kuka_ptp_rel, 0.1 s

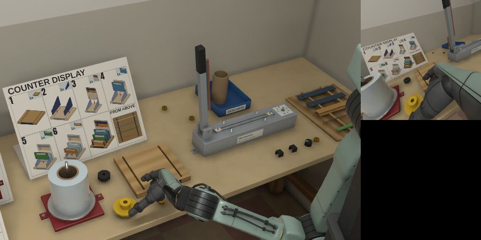R joints -90 2 117 -48 -82 113, 250 523 88, 20 75 -63, 97 -26 0, 83, tips 19 -13 148, 20 125 149, 8 53 92, -14 48 82. Torso joints 574. Camera -740 520 1101, 80 -8 -60, -7 -100 4

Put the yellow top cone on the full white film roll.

PTP_REL {A1 0.25, A2 0.84, A3 -1.04, A4 0.13, A5 0.28, A6 -0.01}
GRIP(73.0)
SET_thumb({thumb_x 0.0, thumb_y 5.5, thumb_z 0.4})
SET_index({index_x -0.5, index_y -3.1, index_z 0.4})
